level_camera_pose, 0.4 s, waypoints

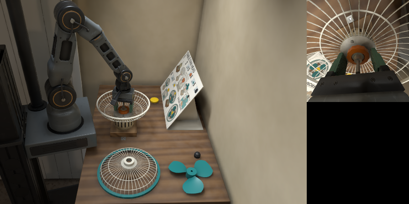R -106 768 1066, 0 100 0, -99 0 15, 64. Base. Camera 901, 3 56 83, 100 -5 0
R473692517500600500401500515064 B500500500

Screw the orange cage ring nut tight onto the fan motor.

R473692517500600500431500428064
